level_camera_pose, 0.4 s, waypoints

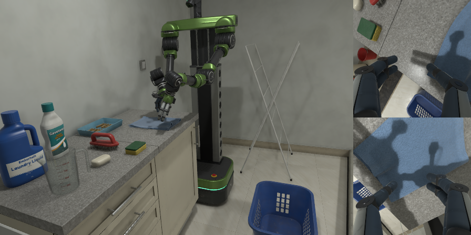R -115 423 1519, -13 99 6, -67 -13 73, 60, tips 0 -39 146, 12 38 147, -12 38 147. L -111 416 1340, -37 87 -34, -1 36 93, 60, tips 0 39 146, 12 -38 146, -12 -38 147. Camera 1372, -2 30 95, 100 7 0
R471606630487599506433487573060t500500500i500500500m500500500 L472604585463587466499536593060t500500500i500500500m500500500

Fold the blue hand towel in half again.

R483608632485599499417488555060i500501499 L475607592492599488430503571060
